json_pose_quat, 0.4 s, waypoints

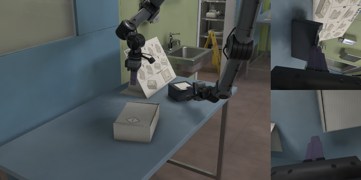R 368 -184 1021, 7 -5 -100, 56 83 -1, 0. L 39 -195 932, 2 -98 -20, 0 -20 98, 0. Base. Camera 877 1222 1574, -32 -87 -37, -94 35 -2
{"right": {"position": [0.368, -0.184, 1.021], "rotation": [0.041, 0.294, 0.955, -0.016], "gripper": 0.000}, "left": {"position": [0.039, -0.195, 0.932], "rotation": [0.632, 0.775, 0.008, 0.006], "gripper": 0.000}, "base": [0.000, 0.000, 0.000]}

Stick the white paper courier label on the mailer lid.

{"left": {"position": [0.039, -0.186, 0.953], "rotation": [0.630, 0.776, 0.007, 0.006]}}
